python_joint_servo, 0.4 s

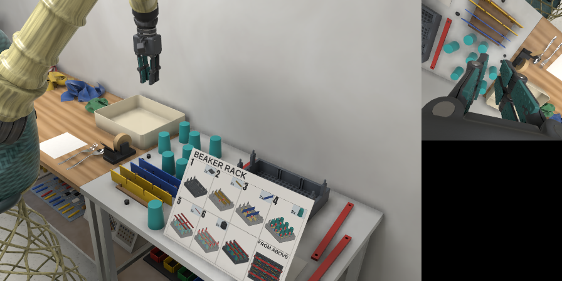R joints 150 25 41 121 -45 -58 30, 581 -73 415, 0 0 -100, -48 88 0, 22. Torso joints 775. Camera -37 -1252 926, 52 69 -50, 80 -59 2
arm.servo_j([2.617, 0.436, 0.713, 2.109, -0.789, -1.017, 0.517])
arm.gripper.move(0.022)
torso.move(0.775)

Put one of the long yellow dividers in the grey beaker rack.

arm.servo_j([2.584, 0.520, 0.716, 2.185, -0.901, -1.015, 0.295])
